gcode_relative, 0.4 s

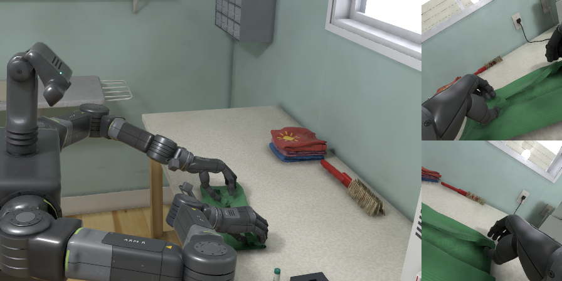R 560 -21 892, 48 18 -86, 88 -12 46, 24, tips 15 27 124, 21 66 125, 4 66 125, -13 67 122, -28 69 109. L 553 184 899, 40 -23 -89, -90 8 -42, 24, tips 15 -27 124, 21 -66 125, 4 -67 125, -13 -67 121, -28 -68 110. Base. Camera 131 -1046 1638, 27 88 -40, 96 -28 3

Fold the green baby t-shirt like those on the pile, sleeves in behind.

T1 G91 G1 X-3.6 Y1.0 Z-0.1 A1.2 B9.8 C0.1 S24.0
T2 G91 G1 X-1.2 Y-1.1 Z-2.0 A1.5 B8.3 C-3.3 S24.4
